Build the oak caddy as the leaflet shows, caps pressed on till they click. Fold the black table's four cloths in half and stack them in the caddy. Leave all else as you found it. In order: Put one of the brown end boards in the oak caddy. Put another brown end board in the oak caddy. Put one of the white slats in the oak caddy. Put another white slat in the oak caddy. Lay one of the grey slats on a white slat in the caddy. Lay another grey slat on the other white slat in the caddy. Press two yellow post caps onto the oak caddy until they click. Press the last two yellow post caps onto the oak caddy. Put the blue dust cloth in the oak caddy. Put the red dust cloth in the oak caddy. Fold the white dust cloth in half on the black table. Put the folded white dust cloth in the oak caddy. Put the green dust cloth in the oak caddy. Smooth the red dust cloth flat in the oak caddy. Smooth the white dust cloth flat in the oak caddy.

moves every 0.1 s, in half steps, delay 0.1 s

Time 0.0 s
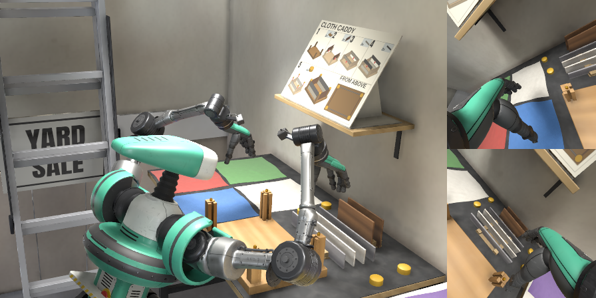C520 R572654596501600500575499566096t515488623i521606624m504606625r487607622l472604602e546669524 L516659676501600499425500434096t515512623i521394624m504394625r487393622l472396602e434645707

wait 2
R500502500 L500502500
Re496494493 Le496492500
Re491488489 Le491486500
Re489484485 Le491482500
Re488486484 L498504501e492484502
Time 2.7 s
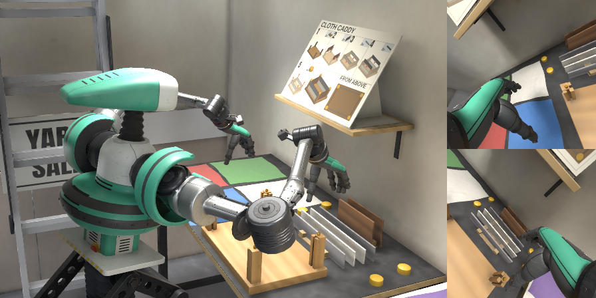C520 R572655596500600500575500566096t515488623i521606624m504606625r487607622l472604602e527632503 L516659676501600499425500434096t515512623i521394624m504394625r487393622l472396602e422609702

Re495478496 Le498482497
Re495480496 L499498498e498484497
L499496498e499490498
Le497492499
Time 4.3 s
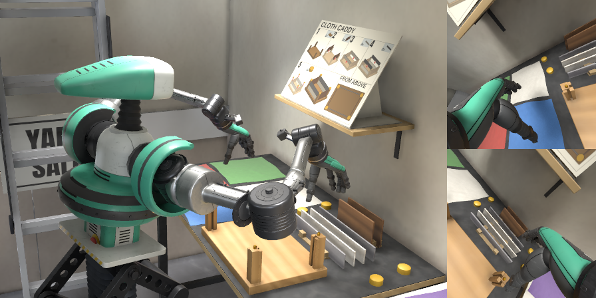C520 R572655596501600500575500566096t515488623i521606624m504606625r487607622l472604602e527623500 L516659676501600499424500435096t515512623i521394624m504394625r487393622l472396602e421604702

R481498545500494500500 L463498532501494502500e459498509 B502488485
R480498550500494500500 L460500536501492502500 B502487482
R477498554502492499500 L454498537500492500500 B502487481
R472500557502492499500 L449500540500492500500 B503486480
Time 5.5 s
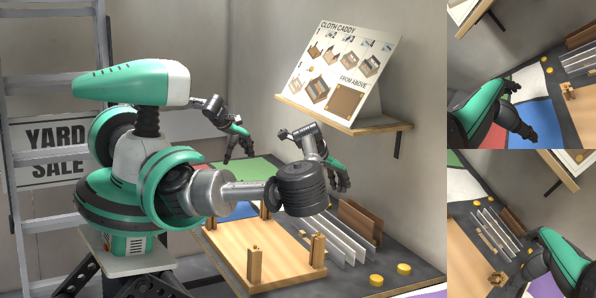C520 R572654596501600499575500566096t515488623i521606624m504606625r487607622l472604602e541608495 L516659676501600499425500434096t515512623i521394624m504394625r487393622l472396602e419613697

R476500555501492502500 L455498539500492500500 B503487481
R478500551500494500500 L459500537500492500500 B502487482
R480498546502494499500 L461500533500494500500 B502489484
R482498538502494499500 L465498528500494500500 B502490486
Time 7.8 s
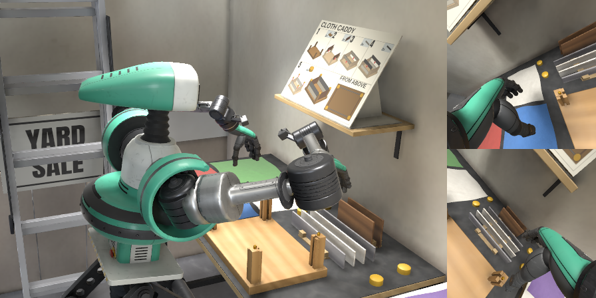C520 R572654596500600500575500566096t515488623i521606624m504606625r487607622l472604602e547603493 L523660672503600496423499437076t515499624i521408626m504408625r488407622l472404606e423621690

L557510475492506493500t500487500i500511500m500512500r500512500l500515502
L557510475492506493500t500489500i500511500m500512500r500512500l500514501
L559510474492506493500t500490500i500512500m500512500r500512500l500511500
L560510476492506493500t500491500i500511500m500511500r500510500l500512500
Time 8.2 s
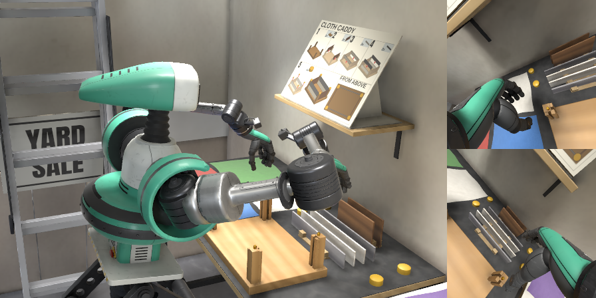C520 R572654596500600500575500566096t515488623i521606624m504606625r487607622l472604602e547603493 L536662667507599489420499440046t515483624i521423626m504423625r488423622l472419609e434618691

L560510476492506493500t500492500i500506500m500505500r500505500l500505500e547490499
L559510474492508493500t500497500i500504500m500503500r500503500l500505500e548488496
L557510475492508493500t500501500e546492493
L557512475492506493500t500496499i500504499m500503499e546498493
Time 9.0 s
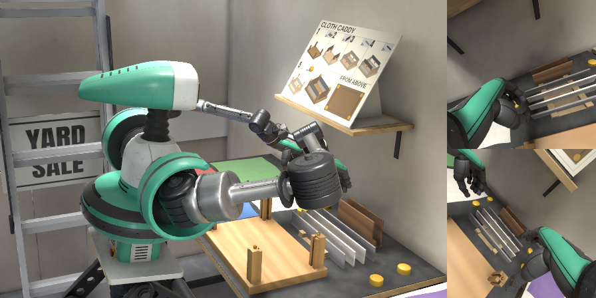C520 R572654596500600500575500566096t515488623i521606624m504606625r487607622l472604602e547603493 L563667655514596475414499449024t515473624i521434625m504434625r488433622l472431609e456615688

L558514477492506493500
L559514478493506495500
L559516478493506495500
L558518477493504495500
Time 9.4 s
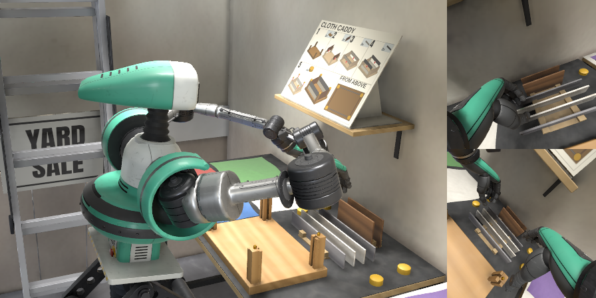C520 R572654596500600500575500566096t515488623i521606624m504606625r487607622l472604602e547603494 L576670650516594468411499454024t515473624i521433625m504434625r488433622l472431609e467617684

L559518478493504495500
L558518481493504495500e547514474
L558520481493504495500e550516470
L558520481494504494500e546520467
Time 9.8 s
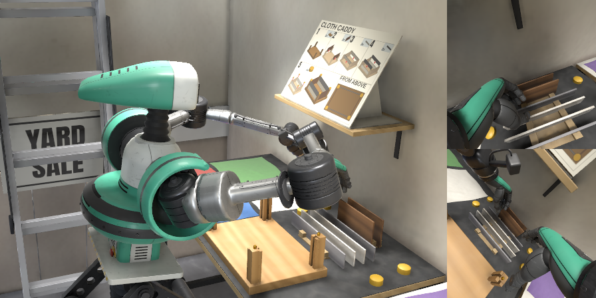C520 R572654596500600500575500566096t515488623i521606624m504606625r487607622l472604602e547603494 L589674645517591462410499457024t515473624i521433625m504434625r488433622l472431609e478621679

L560516480494504494500e547522462
L557520484495504496500e547524458
L550518488
L543514492
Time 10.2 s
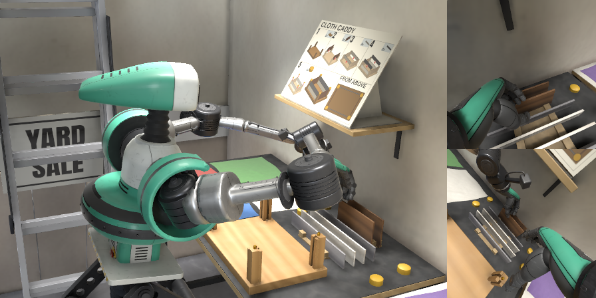C520 R572654596500600500575500566096t515488623i521606624m504606625r487607622l472604602e547603493 L602678641518588457408500461024t515473624i521433625m504434625r488433622l472431609e488626670

L531510494
L519504496
L509500500
hold
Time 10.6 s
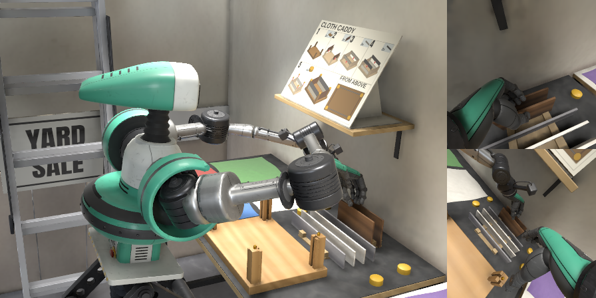C520 R573654596500600500575500566096t515488623i521606624m504606625r487607622l472604602e547603493 L609681639518588457408500461024t515473624i521433625m504434625r488433622l472431609e494629664

L498500501
hold
Lt500497500i500503500m500503500r500503500l500503500
L500502500t500496499m500501499r500504500l500504500
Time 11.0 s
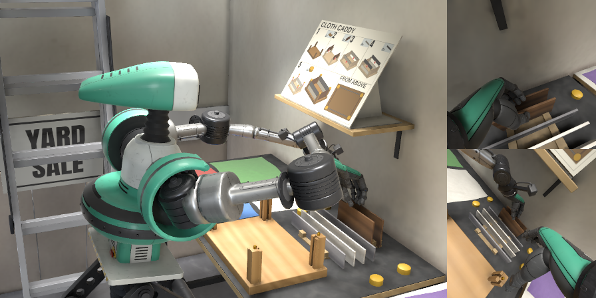C520 R572654596500600500575500566096t515488623i521606624m504606625r487607622l472604602e547603493 L610681639519588457408500461024t515473624i521433625m504434625r488433622l472431609e494629663

L500506500t501486496i500508498m500504499
L500510500t500499500i500501500m500501500
L500510500t501492498i500505499m500503500
L501510497t499505502i500498501m500500501
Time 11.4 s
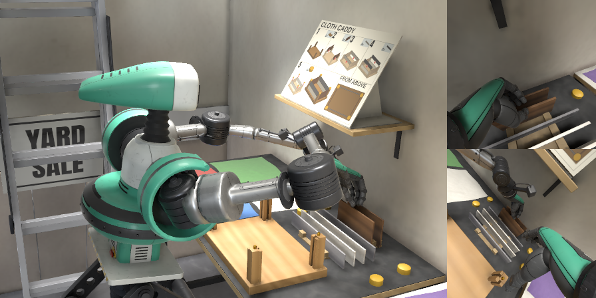C520 R572654596500600500575500566096t515488623i521606624m504606625r487607622l472604602e547603493 L610682639519588457408500461011t516464622i521439624m504437625r488437622l472435609e495630663

L501510497t500498500i500502500m500501500
L500510500t499505502i500498501
L500510500
L500510500
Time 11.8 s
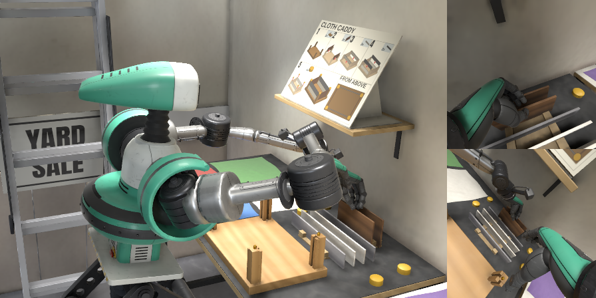C520 R572654596500600500575500566096t515488623i521606624m504606625r487607622l472604602e547603493 L610685639519588457408500461012t515465624i521439625m504438625r488437622l472435609e495631663

L500510500
L500510500
L499510498
L499510498
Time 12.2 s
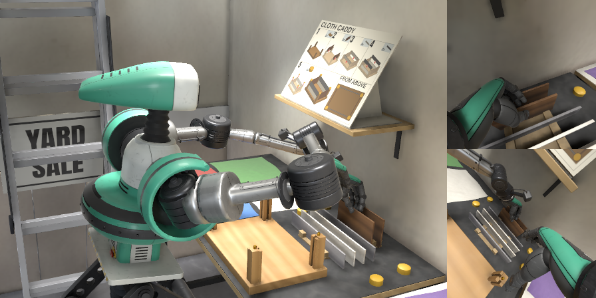C520 R572654596500600500575500566096t515488623i521606624m504606625r487607622l472604602e547603493 L610687639519588457408500461015t515468625i521438626m504438625r488437622l472435609e495632662

L502512499
L502512499
L500510500
L498508501m500498501
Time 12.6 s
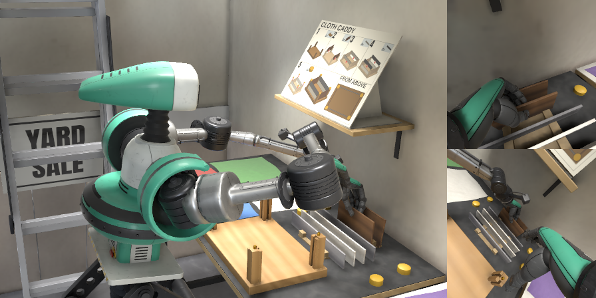C520 R572654596500600500575500566096t515488623i521606624m504606625r487607622l472604602e547603493 L610689639519588457408500461015t515468625i521438626m504439625r488437622l472435609e495634662

L501508502
hold
L500500500
Lm499497501
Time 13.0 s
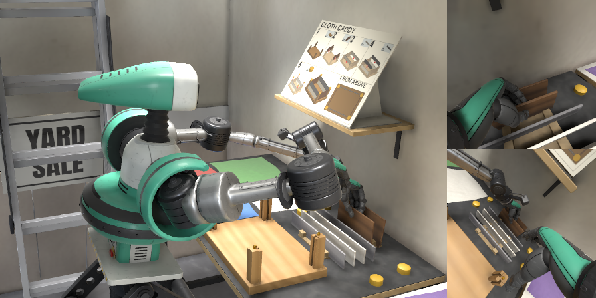C520 R572654595500600500575500566096t515488623i521606624m504606625r487607622l472604602e547603493 L610690639520588457408501460015t515469625i521438626m504439625r488438621l472435609e495634661

Lm499497501
hold
Lm500496501
hold
Lt500496500i500504500m500502501r500503500l500503500
L502502503t500494500i500506500m500505500r500505500l500506500
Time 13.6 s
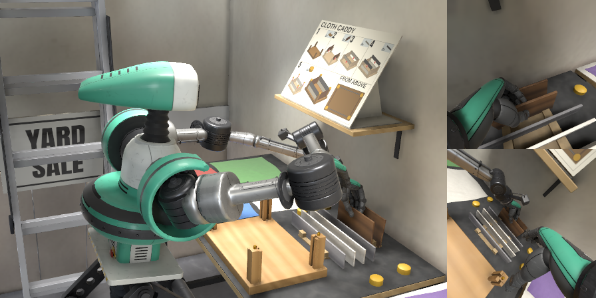C520 R572654596500600500575500566096t515488623i521606624m504606625r487607622l472604602e547603493 L610690639519588457408501460015t515469625i521438626m504439625r488437622l472435609e495634662

L502502503499500503500t500494500i500506500m500505500r500505500
Lt500494499i500507499m500506499r500505500l500506500
Lt500494500i500507500m500505500r500505500l500506500
Lt500498499i500502499m500501499r500506500l500506500
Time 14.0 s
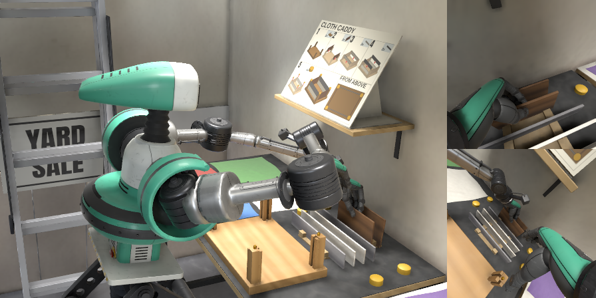C520 R573654596500600500575500566096t515488623i521606624m504606625r487607622l472604602e547603493 L610690639518588457408500460004t515463625i521444626m504444626r488443622l472441609e496634661

Lt502483494i499508497m500503498r500506500l500505500
Lt504468485i499515493m501507496r500504498
Lt506459477i498520490m501510495r501507497l501503499
Lt506461477l502504499
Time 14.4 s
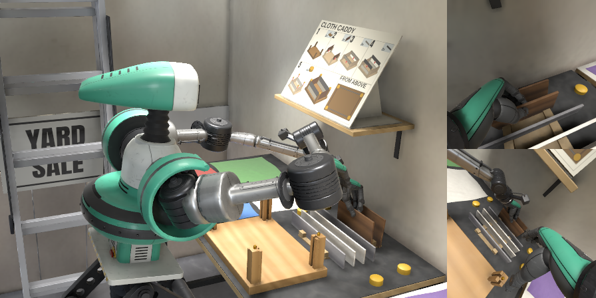C520 R572654596500600500575500566096t515488623i521606624m504606625r487607622l472604602e547603493 L610690639518588457408500461001t515462625i521446626m504446625r487446623l472447610e496634661

L500498500498498501500t505461477i497521489m500510495
Lt505461478
Lr501507497
hold
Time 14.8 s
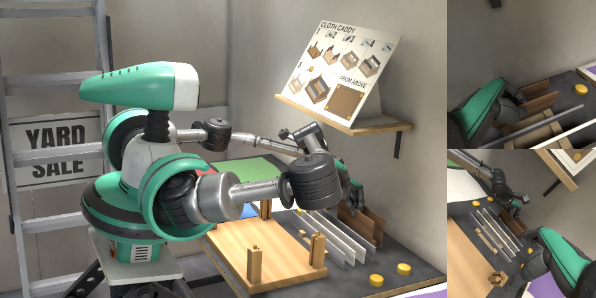C520 R573654596500600500575500566096t515488623i521606624m504606625r487607622l472604602e547603493 L611690639518588457408499461000t515461624i520447625m504446625r487446622l472447610e496634661

hold
L500498500
L500496500
L499492498
L499486498
L500486500
L498486501
